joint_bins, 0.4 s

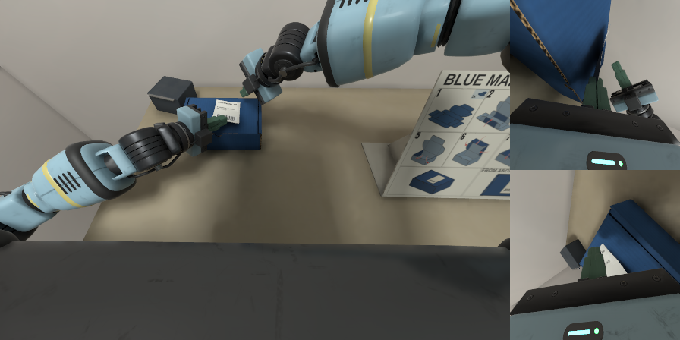R joints 143 11 -126 82 -84 23 120, 660 36 126, 48 48 -73, -51 -52 -68, 0. L joints 76 48 -59 124 -160 41 135, 561 98 106, 75 -57 -33, 27 -20 94, 0. Torso joints 342. Base. Head 1 60. Camera 202 0 446, 51 1 -86, 1 -100 0

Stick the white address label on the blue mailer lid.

113 105 127 107 117 125 142 4 128 128 128 129 128 128 128 6 128 128 128 128 128 128
